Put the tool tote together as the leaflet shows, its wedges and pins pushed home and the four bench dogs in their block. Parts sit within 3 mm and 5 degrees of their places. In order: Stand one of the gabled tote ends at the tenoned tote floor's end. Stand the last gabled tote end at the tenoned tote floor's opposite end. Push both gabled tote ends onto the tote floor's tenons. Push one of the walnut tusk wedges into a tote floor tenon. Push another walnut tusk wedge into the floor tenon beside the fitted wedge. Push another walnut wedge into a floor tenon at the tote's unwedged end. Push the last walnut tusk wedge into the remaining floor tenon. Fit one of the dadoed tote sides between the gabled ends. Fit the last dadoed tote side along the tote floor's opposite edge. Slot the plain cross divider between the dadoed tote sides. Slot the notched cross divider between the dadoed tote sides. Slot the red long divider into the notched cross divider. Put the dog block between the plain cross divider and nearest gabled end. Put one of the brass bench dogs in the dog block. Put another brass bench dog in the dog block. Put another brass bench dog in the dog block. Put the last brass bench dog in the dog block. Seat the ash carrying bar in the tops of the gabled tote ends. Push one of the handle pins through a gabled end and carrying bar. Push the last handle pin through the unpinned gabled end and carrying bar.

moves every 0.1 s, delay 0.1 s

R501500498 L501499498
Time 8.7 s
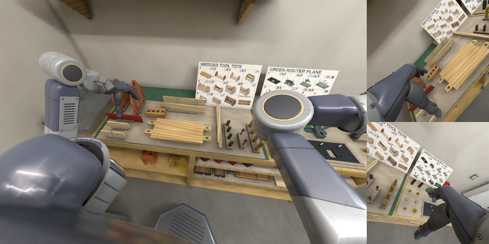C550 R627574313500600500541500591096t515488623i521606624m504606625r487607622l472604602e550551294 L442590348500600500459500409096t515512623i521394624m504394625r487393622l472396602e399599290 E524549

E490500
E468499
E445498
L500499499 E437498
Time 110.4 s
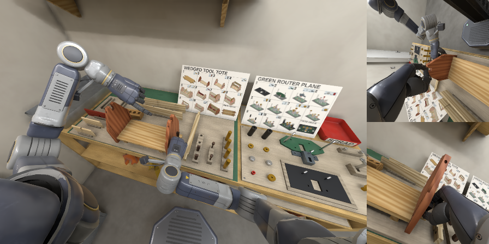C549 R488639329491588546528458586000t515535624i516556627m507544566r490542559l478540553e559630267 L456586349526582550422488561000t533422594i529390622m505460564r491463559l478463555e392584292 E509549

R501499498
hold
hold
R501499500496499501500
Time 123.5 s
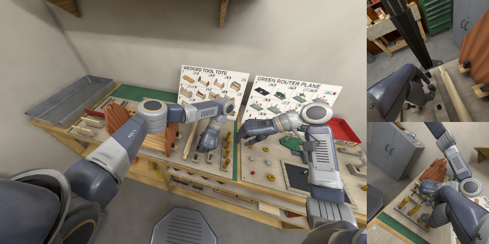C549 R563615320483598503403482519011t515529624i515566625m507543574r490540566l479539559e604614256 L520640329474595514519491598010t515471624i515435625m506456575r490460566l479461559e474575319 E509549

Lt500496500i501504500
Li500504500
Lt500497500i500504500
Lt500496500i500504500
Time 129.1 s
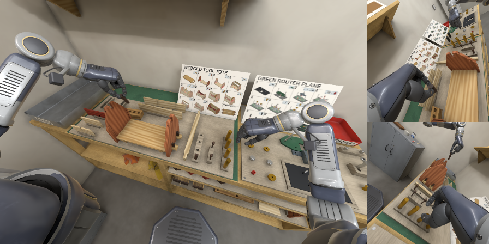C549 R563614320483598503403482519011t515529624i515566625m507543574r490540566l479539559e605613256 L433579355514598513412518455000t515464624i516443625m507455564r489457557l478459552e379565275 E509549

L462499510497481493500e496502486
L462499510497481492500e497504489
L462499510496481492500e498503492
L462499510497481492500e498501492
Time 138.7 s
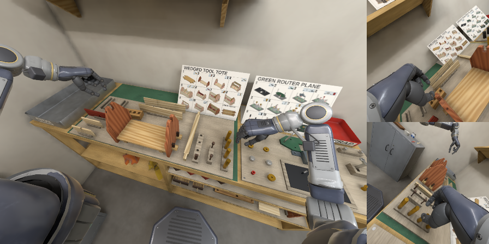C549 R563615320483598503403482519011t515529624i515566625m507543574r490540566l479539559e604613256 L413579361524596513438525426011t515471624i515434626m507456574r490460566l479461559e377569267 E509549

L543500486504521509500
L543500486504521509500
L544500486504521509500e506495519
L543500486504521509500e507493520
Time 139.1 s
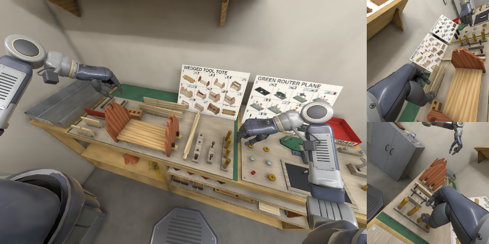C549 R563614320483598503403482519011t515529624i515566625m507543574r490540566l479539559e605613256 L431579356514598513415518451011t515471624i515434626m507456574r490460566l479461559e379566272 E509549

L543500486504521509500e508490522
L543500486504521509500e509489524
L543499486504521509500e513491528
L543500486504521509500e515488528
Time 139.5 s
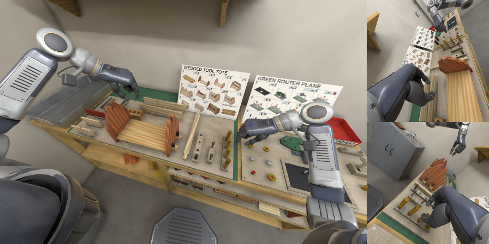C549 R563614320483598503403482519011t515529624i515566625m507543574r490540566l479539559e604614256 L450579350504599516402507482011t515471624i515434626m507456574r490460566l479461559e382562281 E509549

L543501486504521508500e517487528
L543500486504521509500
L543500486504521509500
L542500486504521509500e527487531
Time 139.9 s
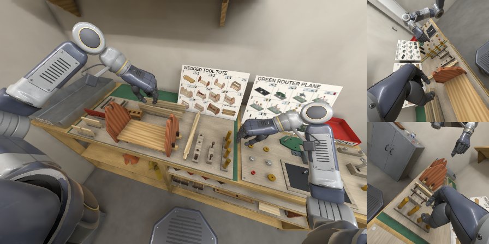C549 R563614320483598503403482519011t515529624i515566625m507543574r490540566l479539559e604613256 L468580345496598522401493514011t515471624i515434626m507456574r490460566l479461559e389557293 E509549

L542500485504521509500e531484530
L541501485504521509500e533484528
L540502486504521509500e538487528
L536506486503521509500e538490525
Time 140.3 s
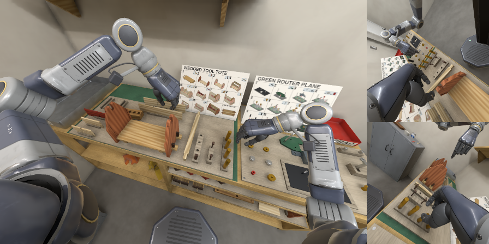C549 R563615320483598503403482519011t515529624i515566625m507543574r490540566l479539559e604614256 L486581339491595529413478544011t515471624i515434626m507456574r490460566l479461559e402550307 E509549

L530513485501521509500e536495521
L523518485500521510500
L517523486500521510500
L515526486500520510500
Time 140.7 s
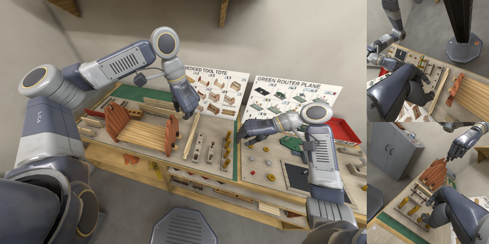C549 R563615320483598503403482519011t515529624i515566625m507543574r490540566l479539559e604614256 L499587334487593534436465569011t515471624i515434626m507456574r490460566l479461559e418547316 E509549

L514527486499520510500e532505512
L514527485499521510500e531504510
L514527485499521510500
L514528486498520510500
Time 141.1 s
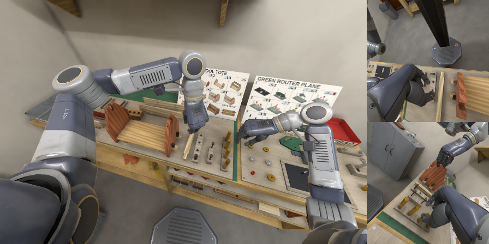C549 R563615320483598503403482519011t515529624i515566625m507543574r490540566l479539559e604614256 L505599328484591538467459585011t515471624i515434626m507456574r490460566l479461559e432550321 E509549

L514530486496520510500
L514535486493519510500e536516504
L513540487488516509500e536522502
L512542489485513508500e536529501
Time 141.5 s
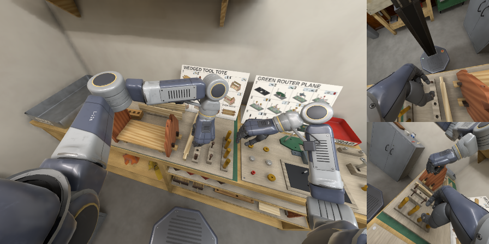C549 R563614320483598503403482519011t515529624i515566625m507543574r490540566l479539559e604613256 L511613322481592535499464593011t515471624i515434626m507456574r490460566l479461559e448555324 E509549

L511542491484511507500e533532497
L509536492485509505500e530527495
L506526493489506504500
L503515496494503502500
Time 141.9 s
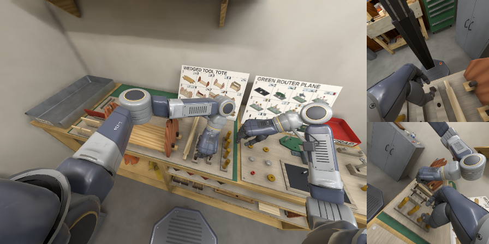C549 R563615320483598503403482519011t515529624i515566625m507543574r490540566l479539559e604614255 L516631318475596516517487598011t515471624i515434626m507456574r490460566l479461559e462568323 E509549

L501506498
hold
hold
L498499500500500500500
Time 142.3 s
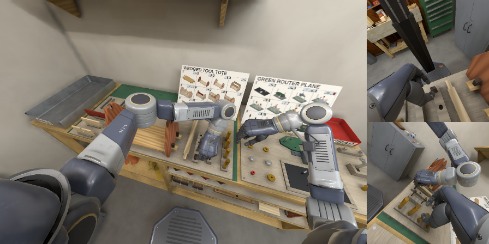C549 R563615320483598503403482519011t515529624i515566625m507543574r490540566l479539559e604614255 L517634317474596514518491598011t515471624i515434626m507456574r490460566l479461559e466571322 E509549

hold
L499499499
hold
hold
L498500499
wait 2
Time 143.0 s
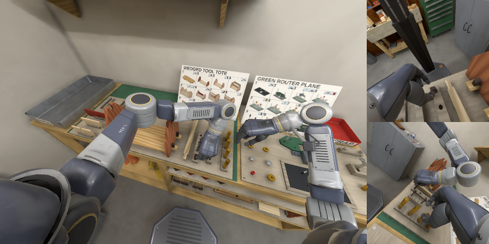C549 R563615320483598503403482519011t515529624i515566625m507543574r490540566l479539559e604614256 L517634317474596513518491598011t515471624i515434626m507456574r490460566l479461559e466571322 E509549

hold
L498506499
L498513499
L499515499
